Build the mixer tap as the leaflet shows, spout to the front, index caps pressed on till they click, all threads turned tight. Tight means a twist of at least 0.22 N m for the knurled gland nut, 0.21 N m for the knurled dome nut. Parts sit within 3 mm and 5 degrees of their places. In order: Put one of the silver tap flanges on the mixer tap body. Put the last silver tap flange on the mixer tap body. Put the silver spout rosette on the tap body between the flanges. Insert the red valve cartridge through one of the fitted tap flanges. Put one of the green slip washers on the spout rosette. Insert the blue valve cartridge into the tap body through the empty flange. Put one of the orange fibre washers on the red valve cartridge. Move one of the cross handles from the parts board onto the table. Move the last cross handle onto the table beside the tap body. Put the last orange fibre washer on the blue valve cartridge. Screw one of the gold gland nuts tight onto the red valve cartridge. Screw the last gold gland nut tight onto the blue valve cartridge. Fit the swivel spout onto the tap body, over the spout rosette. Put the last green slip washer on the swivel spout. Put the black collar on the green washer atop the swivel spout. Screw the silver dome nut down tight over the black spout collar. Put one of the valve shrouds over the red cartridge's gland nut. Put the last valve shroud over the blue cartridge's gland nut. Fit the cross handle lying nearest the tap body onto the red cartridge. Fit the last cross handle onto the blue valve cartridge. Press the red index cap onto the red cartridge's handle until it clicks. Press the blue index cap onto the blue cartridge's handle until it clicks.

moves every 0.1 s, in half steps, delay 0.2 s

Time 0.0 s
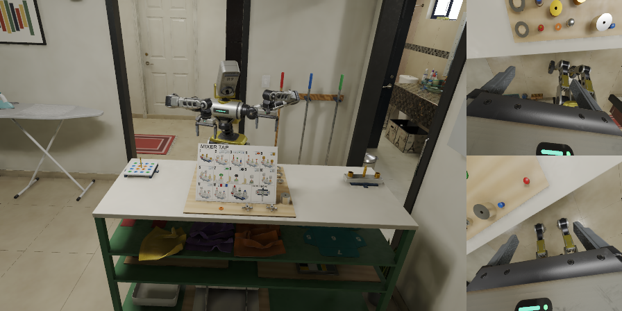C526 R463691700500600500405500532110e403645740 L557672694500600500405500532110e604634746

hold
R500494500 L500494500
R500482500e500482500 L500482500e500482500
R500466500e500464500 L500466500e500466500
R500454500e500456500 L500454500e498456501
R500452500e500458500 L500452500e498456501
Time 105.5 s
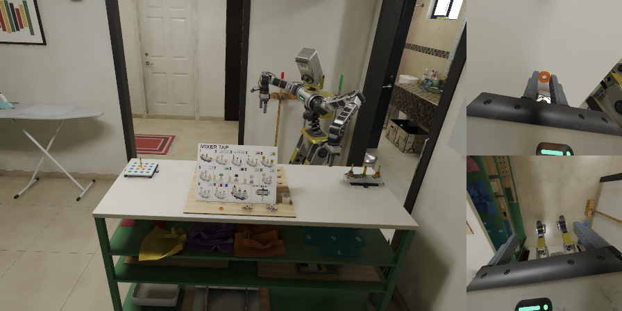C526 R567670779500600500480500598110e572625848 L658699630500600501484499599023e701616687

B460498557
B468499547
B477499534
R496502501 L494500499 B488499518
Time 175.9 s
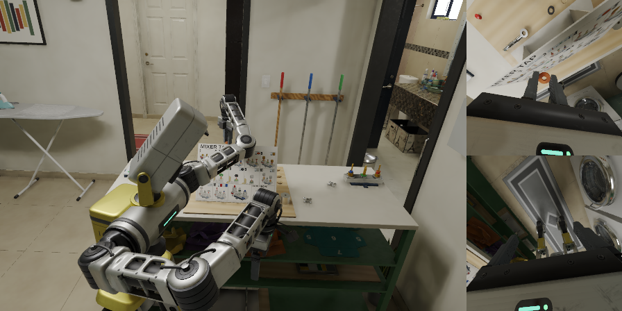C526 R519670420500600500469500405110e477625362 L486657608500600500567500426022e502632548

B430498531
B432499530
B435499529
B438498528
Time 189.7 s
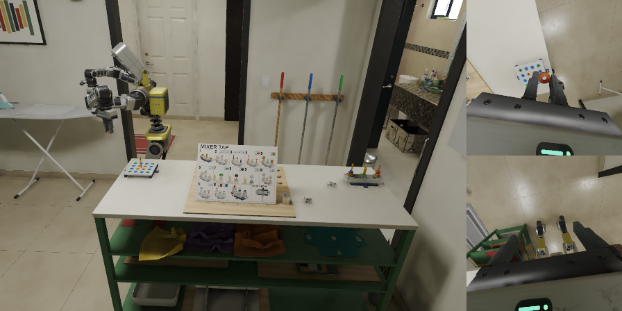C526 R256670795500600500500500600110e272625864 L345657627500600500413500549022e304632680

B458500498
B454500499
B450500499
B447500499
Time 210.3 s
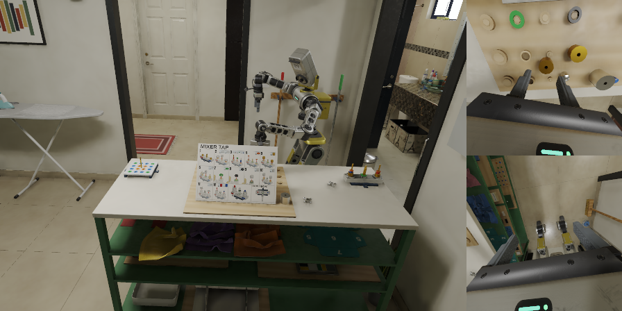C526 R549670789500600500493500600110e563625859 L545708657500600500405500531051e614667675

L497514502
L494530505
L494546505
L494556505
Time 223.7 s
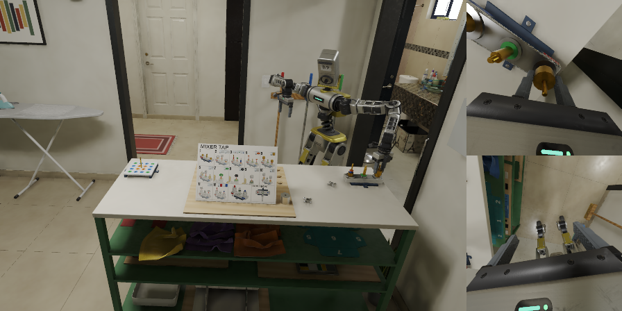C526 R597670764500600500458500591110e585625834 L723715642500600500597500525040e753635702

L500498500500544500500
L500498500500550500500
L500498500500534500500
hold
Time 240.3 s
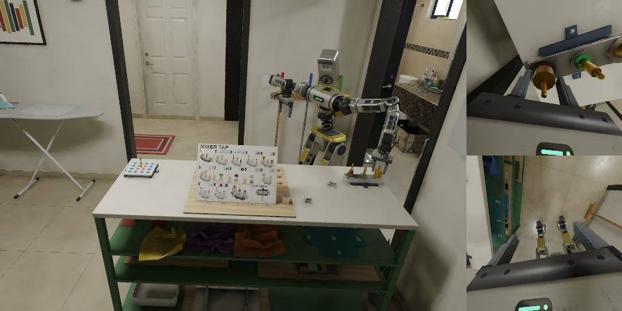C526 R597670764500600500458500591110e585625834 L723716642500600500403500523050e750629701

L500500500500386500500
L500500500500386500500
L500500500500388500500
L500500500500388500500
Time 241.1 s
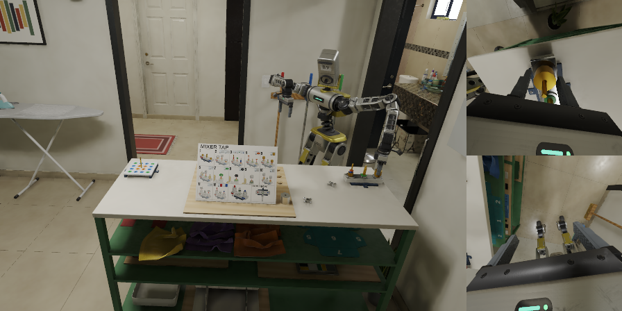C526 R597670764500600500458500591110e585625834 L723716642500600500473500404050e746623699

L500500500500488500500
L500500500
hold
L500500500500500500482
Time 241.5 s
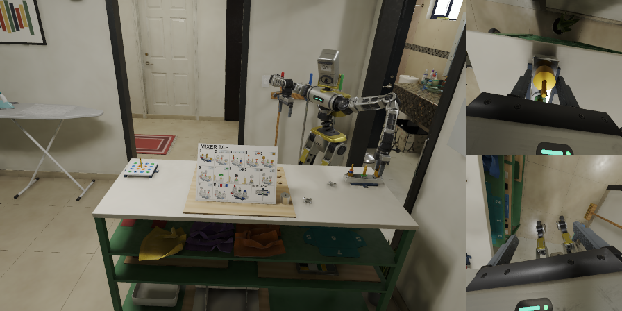C526 R597670764500600500458500591110e585625834 L723716642500600500489500401050e745623699

hold
hold
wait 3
L500500500500526500500
L500500500500552500500
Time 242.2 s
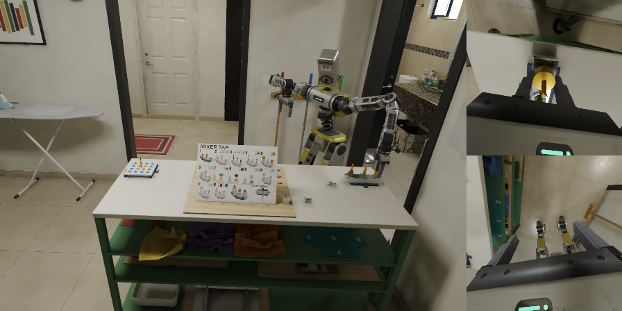C526 R597670764500600500458500591110e585625834 L723716642500600500489500401040e745623699

L500500500500578500500
L500500500500596500500
L500500500500604500500
L501500502500604500500
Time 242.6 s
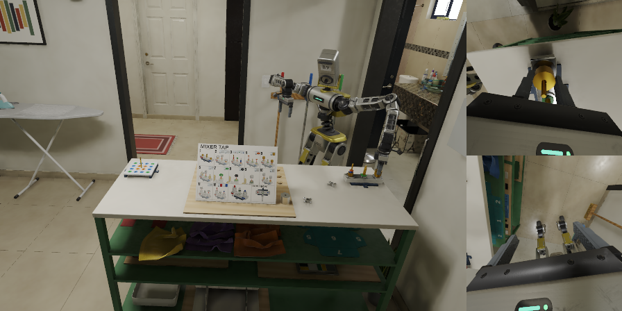C526 R597670764500600500458500591110e585625834 L723716642500600500447500415040e747625699

L501500502500604500500
L501500502500606500500
L501500502500606500500
L501500502500606500500
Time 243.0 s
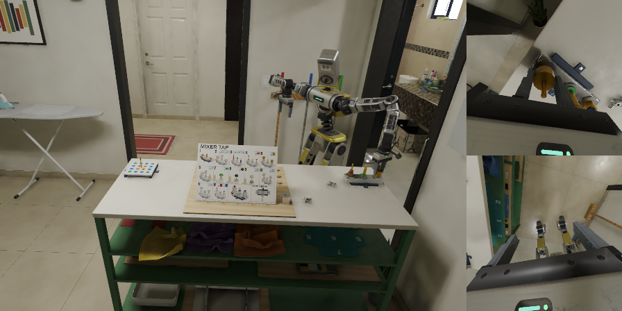C526 R597670764500600500458500591110e585625834 L723716642500600500403500477040e749628700

L501500502500606500500
L501500502500602500500
L501500502500586500500
L501500502500566500500
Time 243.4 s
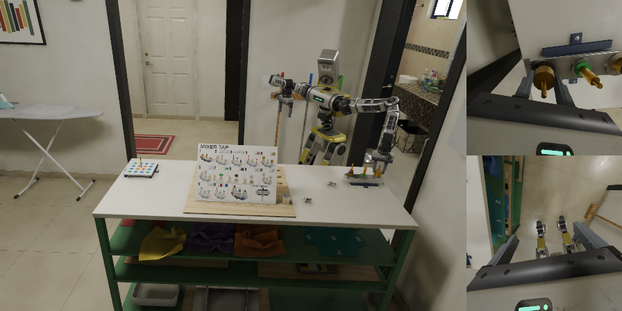C526 R597670764500600500458500591110e585625834 L723716642500600500421500561040e751630701

L501500502500546500500
L501500502500534500500
L501500502500528500500
L501500502500526500500
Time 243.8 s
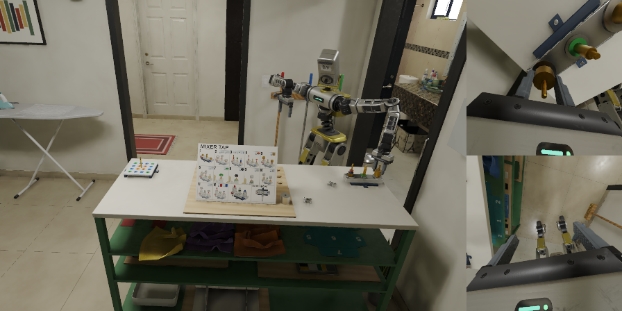C526 R597670764500600500458500591110e585625834 L723716642500600500448500585040e751631701

L501500502500526500500
L501500502500528500500
L501500502500528500500
L501500502500526500500
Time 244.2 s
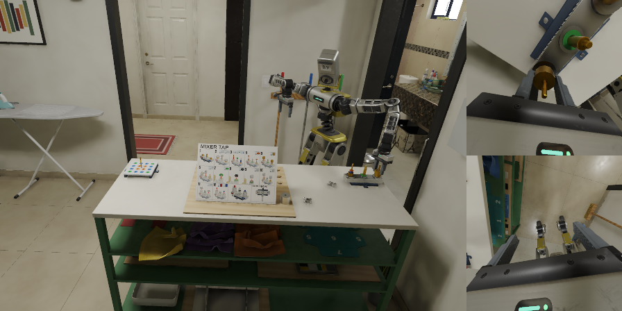C526 R597670764500600500458500591110e585625834 L723716642500600500469500595040e752631701

L501500502500526500500
L501500502500528500500
L501500502500528500500
L501500502500526500500
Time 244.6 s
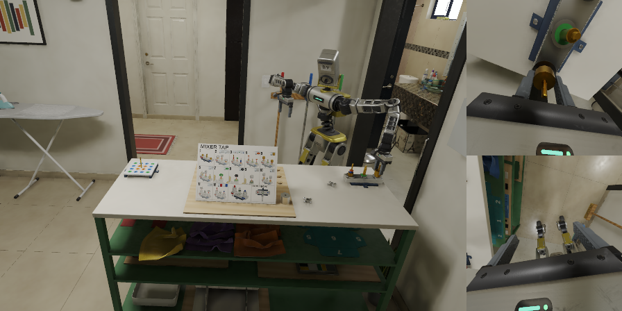C526 R597670764500600500458500591110e585625834 L723716642500600500487500599040e752632701

L501500502500528500500
L500500500500528500500
L498500501500528500490
L498500501500528500500
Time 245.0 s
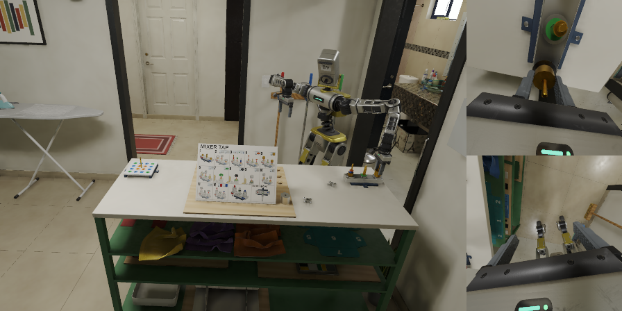C526 R597670764500600500458500591110e585625834 L723716642499600500508500600040e752632701

L498500501500522500500
L500500500500492500500
hold
hold
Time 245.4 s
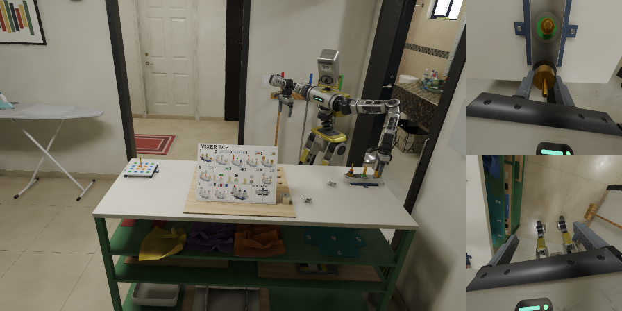C526 R597670764500600500458500591110e585625834 L723716642500600500520500598039e752633701

hold
hold
L500500500500502500500
L500500500500510500500
L500500500500516500500
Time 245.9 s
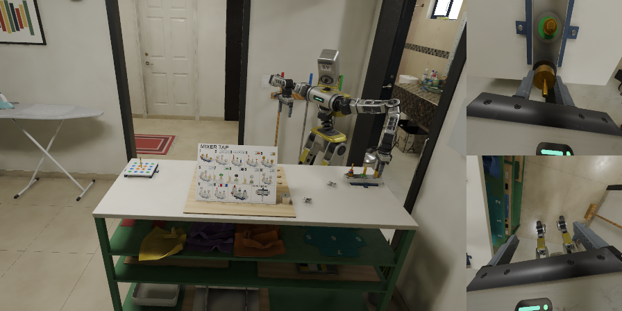C526 R597670764500600500458500591110e585625834 L723716642500600500518500598039e752633701

L500500500500520500500
hold
hold
hold
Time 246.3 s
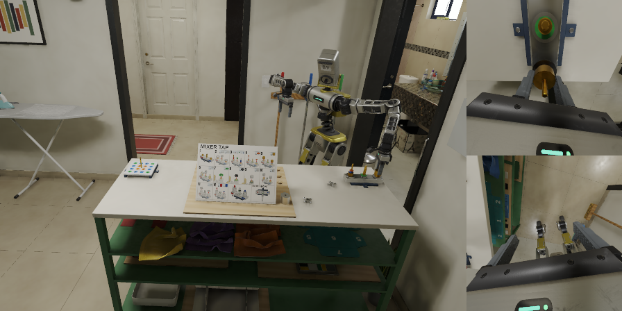C526 R597670764500600500458500591110e585625834 L723716642500600500525500597039e752633701

L500500500500506500510
hold
hold
hold
hold
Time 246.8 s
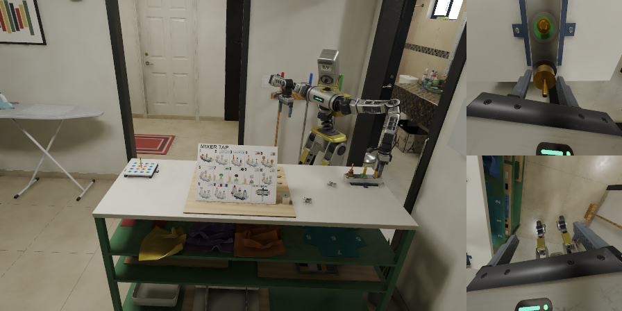C526 R597670764500600500458500591110e585625834 L723716642500600500527500596049e752633701

hold
L500478500
L497452500
L487426499500494500500
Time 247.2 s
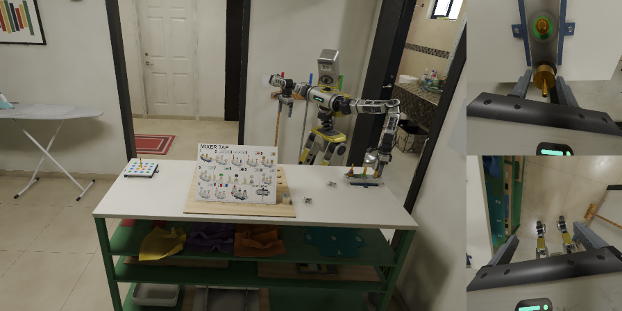C526 R597670764500600500458500591110e585625834 L723714642499600500528500596049e753632702

L468416496500484500500
L430442492500464500500
L396478490500444500500
L377498488502434499500
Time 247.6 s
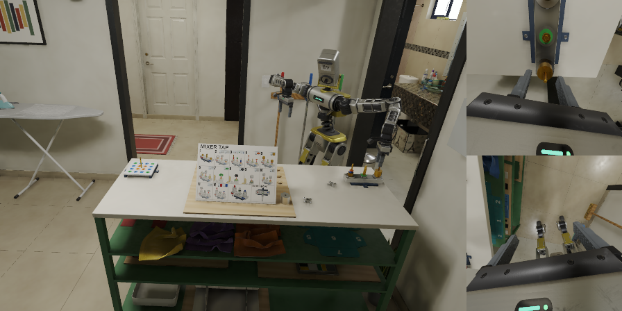C526 R597670764500600500458500591110e585625834 L715699641499600499514501599049e752630702

L376502487502432499500
L376502487500432500500
L379504487498434501500
L396520490498434501500
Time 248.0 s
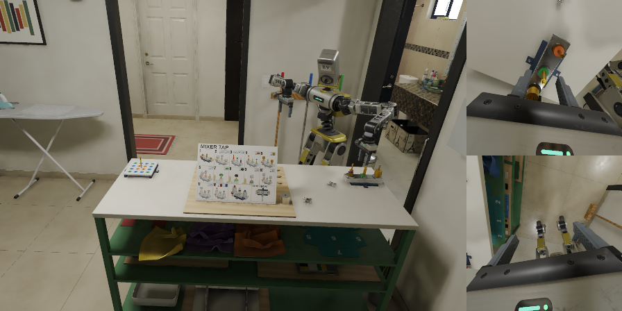C526 R597670764500600500458500591110e585625834 L685698638500600500459500591049e738638689

L420536492500436500500
L456544495500452500500
L486542498500470500500
L502524499498486501500
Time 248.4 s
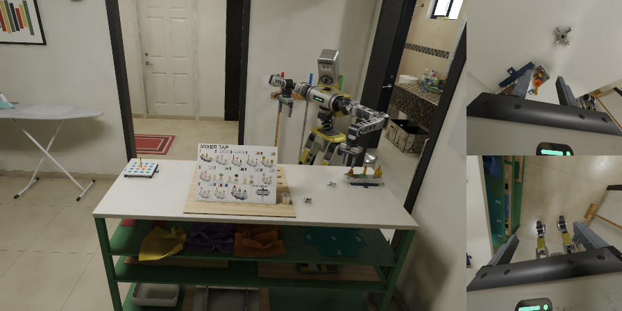C526 R597670764500600500458500591110e585625834 L671705636501600500428500570049e726649682

L500508500
L500500500500500500500
hold
hold
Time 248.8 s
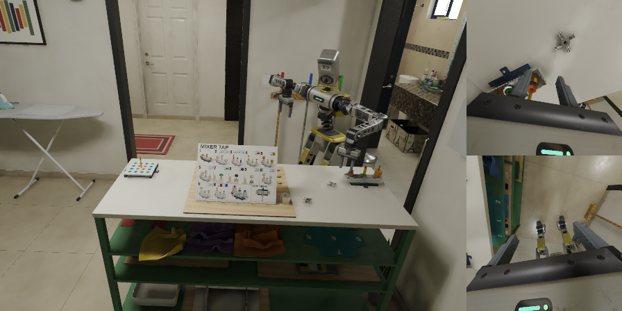C526 R597670764500600500458500591110e585625834 L671708636500600500424500565049e726650682

hold
B506500494
B517500482
B530499469
L493502500 B541498459
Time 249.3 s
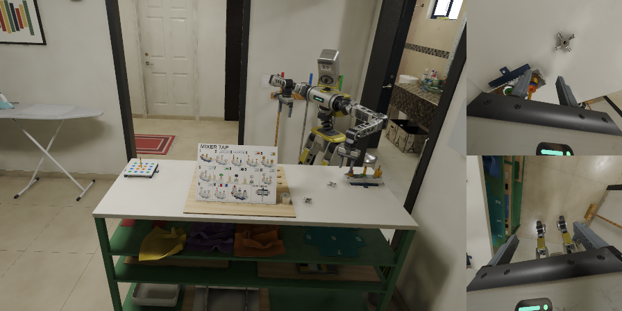C526 R596670764500600500459500591110e583625835 L668708636500600500425500566049e720650680

R496502501 B550498450
L496500501 B557497442
B562497437
R497502502 B564496435
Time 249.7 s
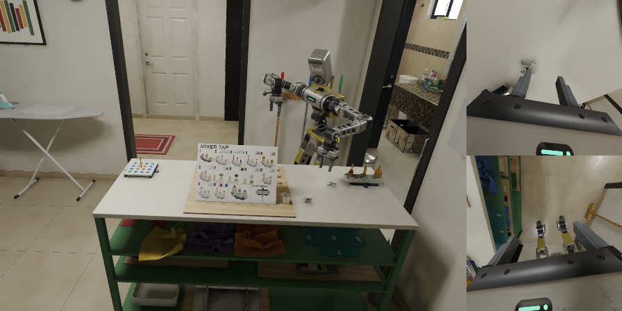C526 R573670770500600500472500596110e569625843 L627708633500600500434500575049e681650670

B563496436
B560496438
B555497444
B547498452
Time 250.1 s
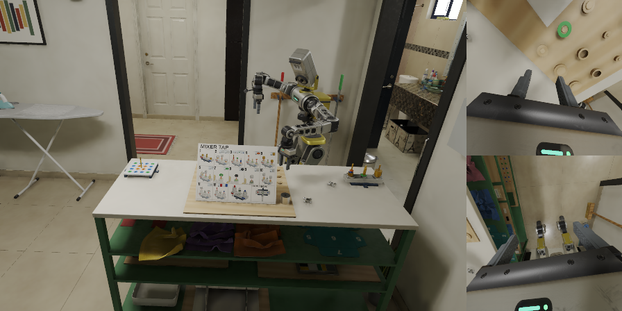C526 R541670785500600500491500600110e552625857 L567708640501600500450500587049e628650664

B537499461
R504498499 L504498499 B526499472
B515499485
R503498498 L506500498
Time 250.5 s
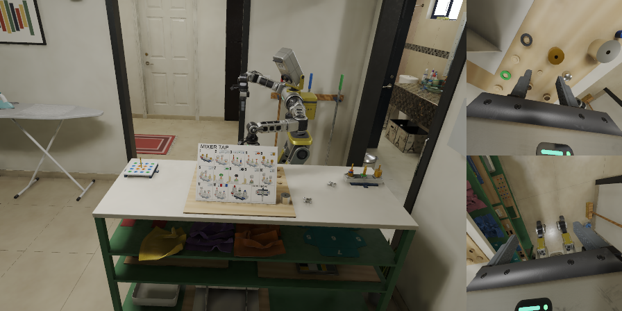C526 R520670799500600500506500600110e543625867 L524708652501600500464501593049e595650667

hold
R503498498 L503500498
hold
hold
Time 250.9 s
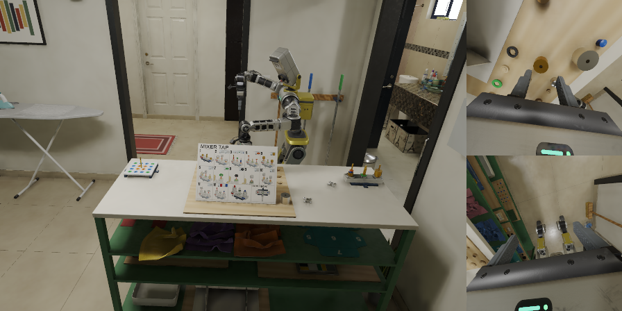C526 R519670800500600500507500600110e542625868 L523708653500600500464500593049e593650667

hold
hold
L502520496
L505544494
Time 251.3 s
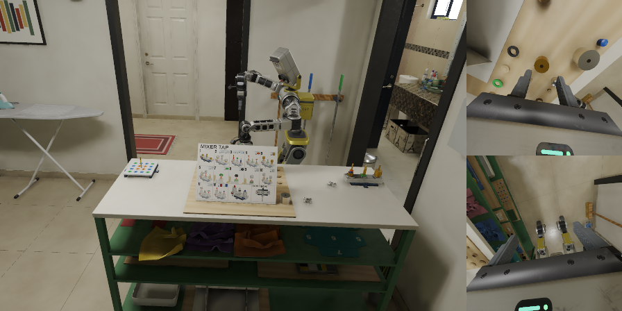C526 R519670800500600500507500600110e542625868 L523708653500600500464500593049e593650667

L504566495
L502576496
L502568499
L502548499
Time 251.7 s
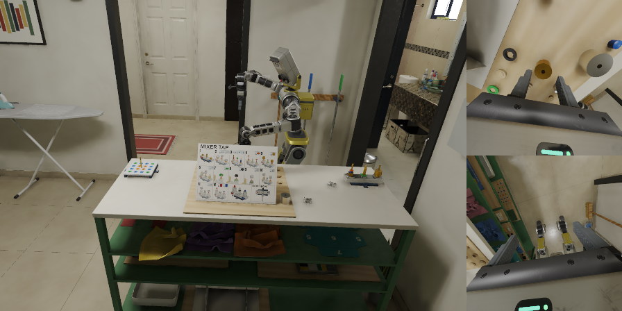C526 R519670800500600500507500600110e542625868 L524723652500600500464500593049e592652667

L502524499
hold
hold
hold
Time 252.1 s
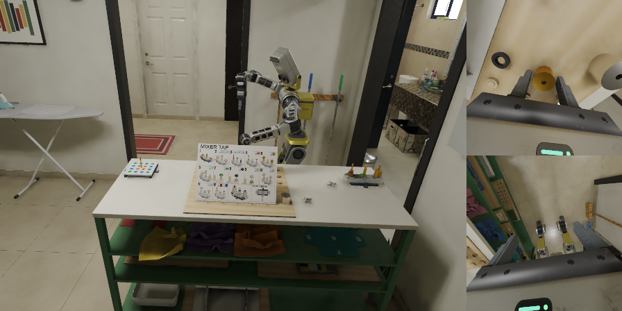C526 R519670800500600500507500600110e542625868 L524728651500600500464500593049e591654667

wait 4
L500500500500500500483
hold
hold
hold
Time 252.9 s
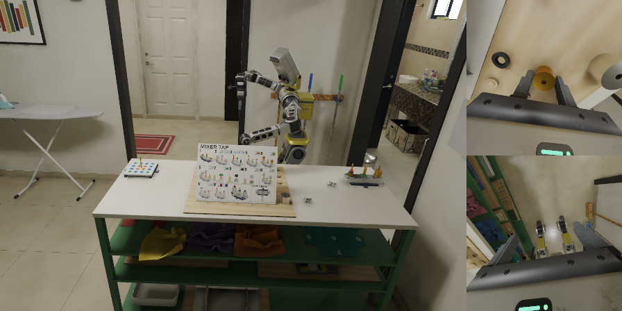C526 R519670800500600500507500600110e542625868 L524728651500600500464500593040e591653667

hold
L500500500500500500490
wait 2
L500480500
L502458499500496500500
L507440500500480500500
L513438501500460500500
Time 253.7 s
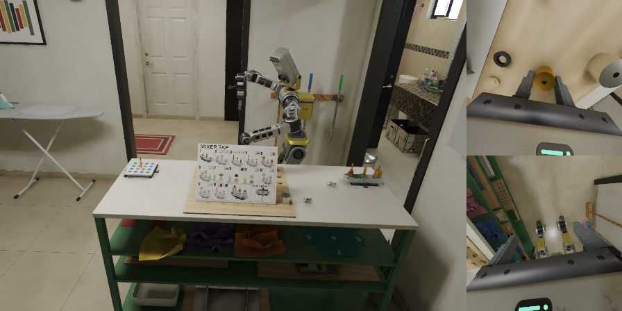C526 R519670800500600500507500600110e542625868 L524723651500600500463500593040e592652667

L516450501500438500500
L520468500500424500500
L522474499500420500500
L522474499501420502500
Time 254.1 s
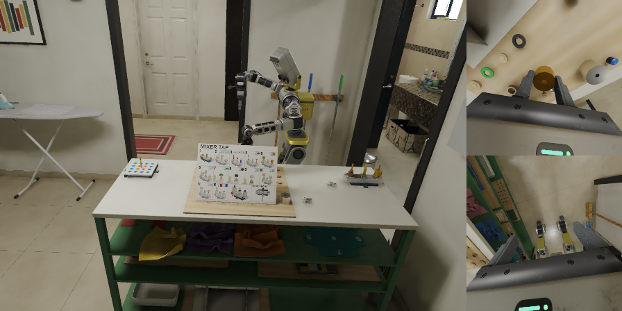C526 R519670800500600500507500600110e542625868 L527713651500600500428501569040e597647666

L520474500501420502500
L520476500500418500500
L523476501502418499500
L523474501502418499500
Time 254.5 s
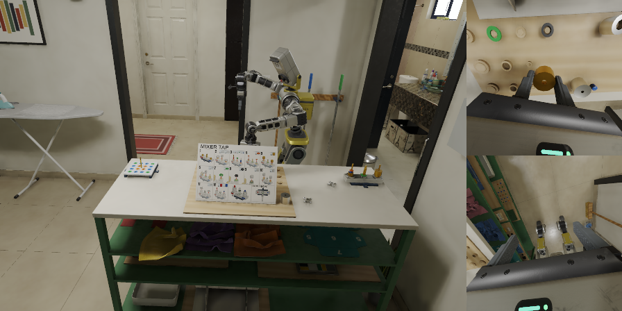C526 R519670800500600500507500600110e542625868 L532708651500600500401500516040e602641667

L522474499500418500500
L520474500500420500500e522482503
L522474499500420500500e522484503
L522474499500420500500
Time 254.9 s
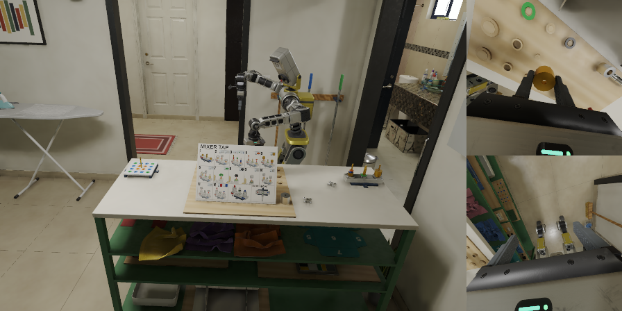C526 R519670800500600500507500600110e542625868 L537702651500600500414500449040e606636667

L520476500500424500500
L517480500500434500500
L513484501500450500500
L508490501500466500500
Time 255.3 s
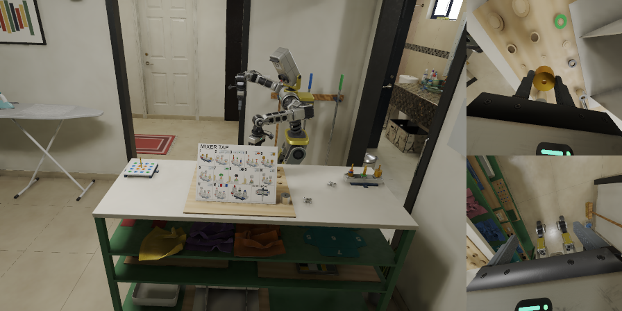C526 R519670800500600500507500600110e542625868 L541697651500600500448500415040e611632668

L503494500500482500500
hold
hold
hold
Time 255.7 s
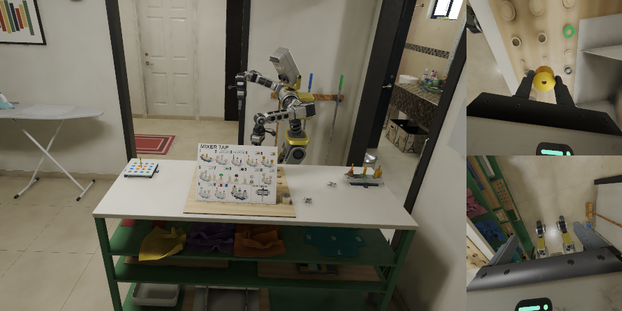C526 R519670800500600500507500600110e542625868 L542696651500600500462500407040e612631669

B497500503
B488500512
B476499525
L508498497 B464499538
R506498498 B453498549
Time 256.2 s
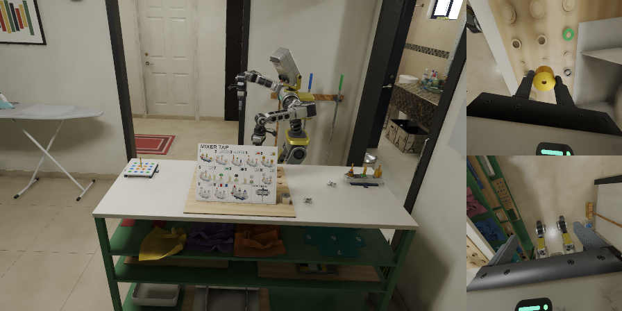C526 R521670797500600500504500600110e544625865 L548696649500600500464500407040e621631668

R503498498 L504498499 B445497558
B440496564
B437496567
R500500500 L501498502 B437496567
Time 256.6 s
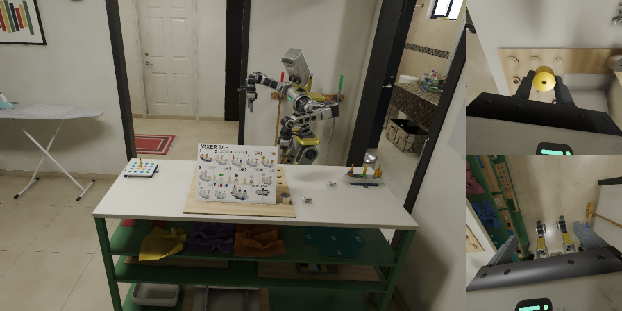C526 R544670782500600500489500599110e557625851 L594696640500600500479500402040e666631671

B439497564
B444497559
B451497552
B461498543
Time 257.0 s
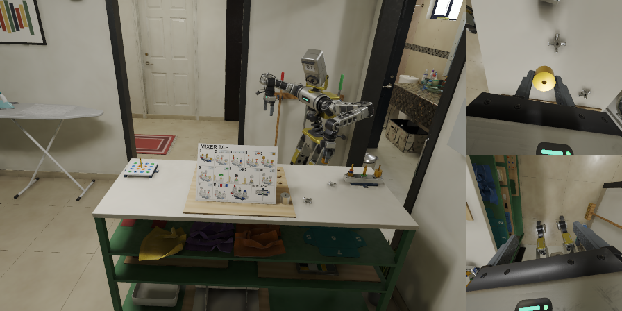C526 R580670767500600500467500594110e574625838 L660696639499600500501500400040e716630683

R497502502 L496498501 B472499531
R496502501 L494500499 B484500518
R494502502 L493500500
L494500499
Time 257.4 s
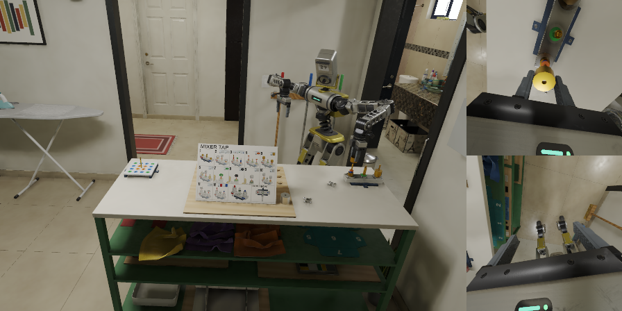C526 R596670763500600500458500591110e583625833 L688696644499600500511500401040e740631693

hold
hold
R503498500
hold
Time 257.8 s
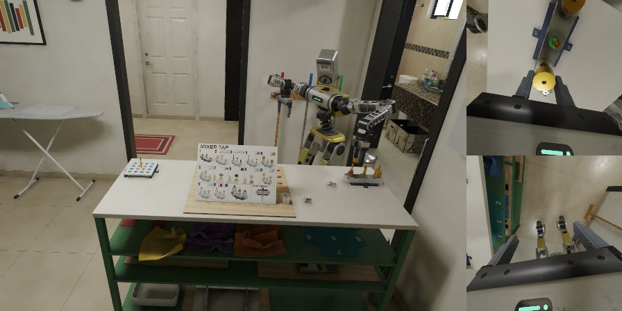C526 R595670763500600500458500591110e583625834 L687696644500600500511500401040e740631693

hold
L504502502
L507506502
L506504501
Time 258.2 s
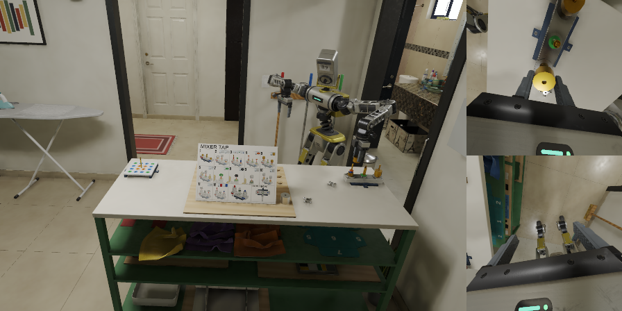C526 R595670763500600500458500591110e583625834 L688696644500600500511500401040e740631693

L503502500
hold
hold
hold
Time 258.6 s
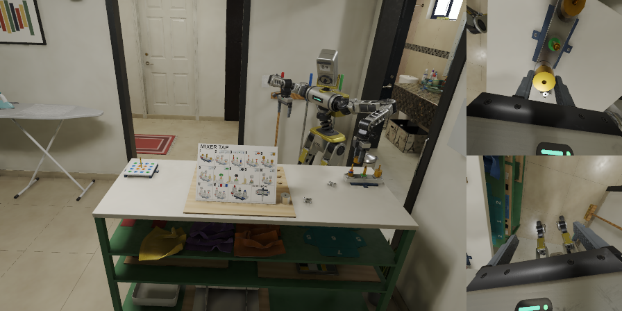C526 R596670763500600500458500591110e583625834 L689697644500600500511500401040e741630693

hold
hold
hold
hold
L498500501
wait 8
L485502496
L471506491
L471518491
L480528493
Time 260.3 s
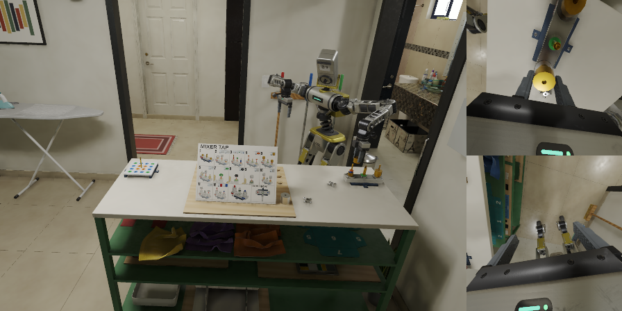C526 R596670763500600500458500591110e583625834 L686698644499600500511500401040e739632691

L489530495
L499528498
L500524500
L500516500
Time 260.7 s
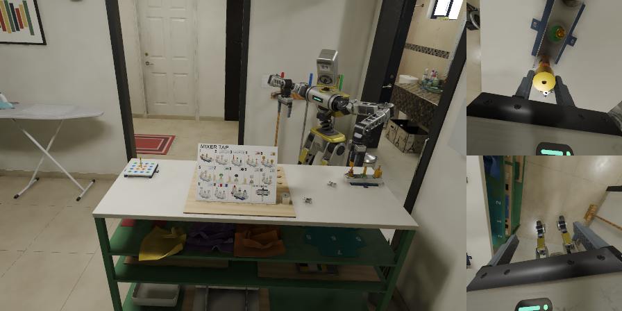C526 R596670763500600500458500591110e583625834 L683704642500600500511500401040e736636689

L500506500
hold
hold
hold
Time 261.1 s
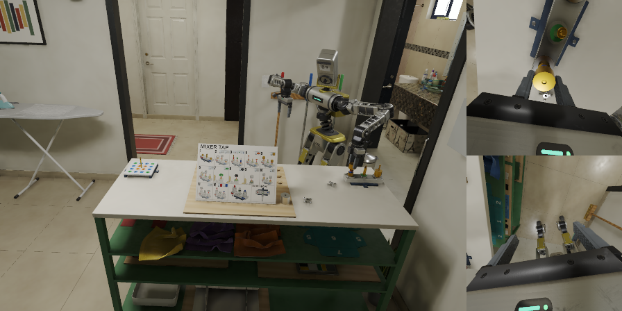C526 R596670763500600500458500591110e583625834 L683707642500600500511500401040e736636689

L500518500
L500534500
L500538500
L500532500
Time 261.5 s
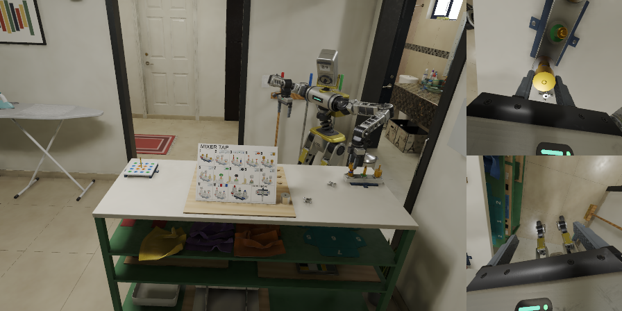C526 R596670763500600500458500591110e583625834 L683709643500600500511500401040e735637688

L500520503
hold
hold
L500498500
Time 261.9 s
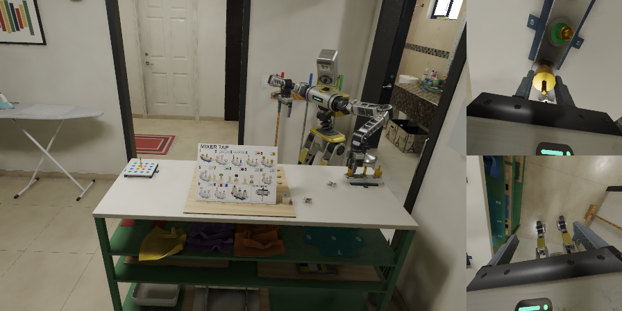C526 R596670763500600500458500591110e583625834 L683715643500600500511500401040e735638688

L500498500500504500500
L500498500500526500500
L500498500500552500500
L500500500500580500500
